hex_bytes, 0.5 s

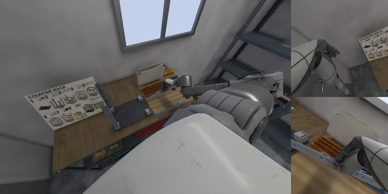R 163 651 563, -18 98 1, -55 -11 83, 0, tips 17 43 134, 25 58 136, 6 57 135, -11 57 131. L -651 157 -10, 0 100 0, 67 0 -74, 104, tips 9 10 133, 25 -112 135, 7 -113 135, -11 -113 131. Base. Head -42 53. Camera 1591, 0 80 60, 100 0 0

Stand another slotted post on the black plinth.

9C78E96D96095B14C9FED7EF7FD7FA8008008008008008008008008007FC802801800800800000800800800800800800800800800800800800800800800800800
